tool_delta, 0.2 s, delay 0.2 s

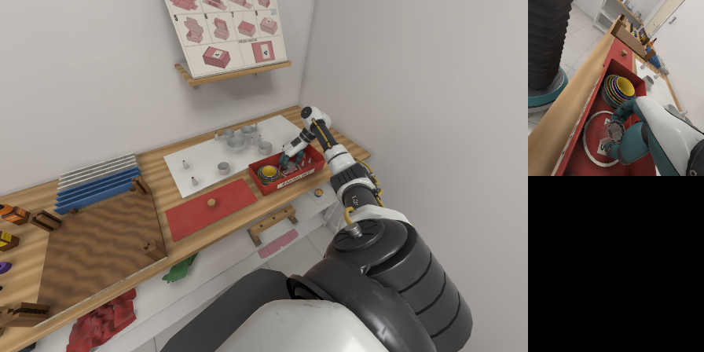R 131 570 571, 0 100 0, -94 0 -34, 35, tips 14 21 124, 24 71 125, 6 71 125, -10 43 56, -22 42 51. Base. Camera 608, 1 75 66, 100 -2 0

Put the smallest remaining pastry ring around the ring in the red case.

R500500503500500500485t501509499i499495500m500495499r500500500l501499501 B500500500
